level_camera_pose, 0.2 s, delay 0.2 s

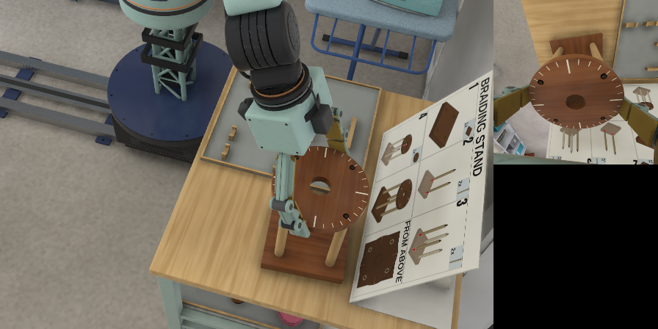R 161 899 544, 35 92 -17, 45 0 89, 168. Camera 1092, 3 83 55, 100 -3 0
R540725386535592483545500589168

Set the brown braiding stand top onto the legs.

R540726386535592483545499589176
